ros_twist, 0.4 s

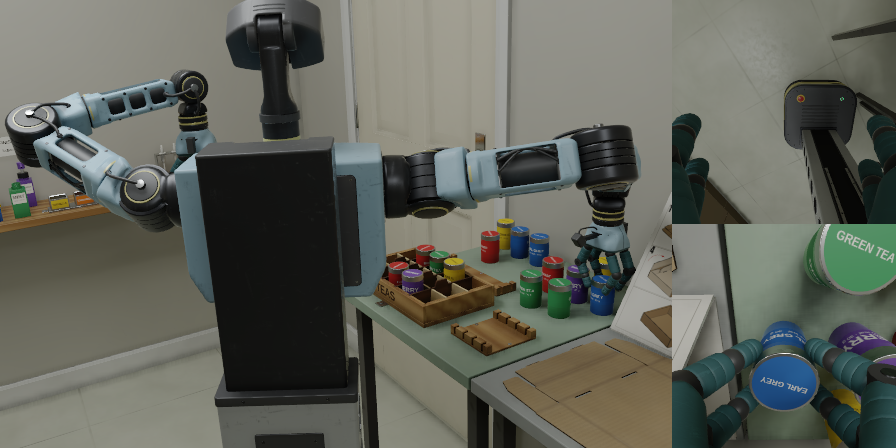R 284 -611 66, 0 1 -100, 86 50 0, 28, tips 18 -22 131, 19 22 131, -19 23 131, -19 -23 131. L 346 221 293, 0 0 -100, 0 -100 0, 112, tips 19 66 131, 19 -66 131, -19 -66 131, -19 66 131. Base. Camera -1002 -151 649, 95 6 -31, 5 -100 -7

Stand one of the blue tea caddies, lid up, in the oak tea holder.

right_twist: {linear: {x: 0.003, y: 0.011, z: 0.099}, angular: {x: 0.00, y: 0.00, z: 0.09}}
right_gripper: {position: 0.011}
right_thumb: {thumb_x: 0.001, thumb_y: -0.003, thumb_z: 0.003}
right_index: {index_x: 0.000, index_y: 0.006, index_z: 0.002}
right_middle: {middle_x: 0.000, middle_y: 0.005, middle_z: 0.003}
right_ring: {ring_x: 0.000, ring_y: -0.004, ring_z: 0.002}
left_twist: {linear: {x: 0.000, y: 0.000, z: 0.000}, angular: {x: 0.00, y: 0.00, z: 0.00}}
left_gripper: {position: 0.112}
left_thumb: {thumb_x: 0.000, thumb_y: 0.000, thumb_z: 0.000}
left_index: {index_x: 0.000, index_y: 0.000, index_z: 0.000}
left_middle: {middle_x: 0.000, middle_y: 0.000, middle_z: 0.000}
left_ring: {ring_x: 0.000, ring_y: 0.000, ring_z: 0.000}
cmd_vel: {linear: {x: 0.000, y: 0.000}, angular: {z: 0.000}}
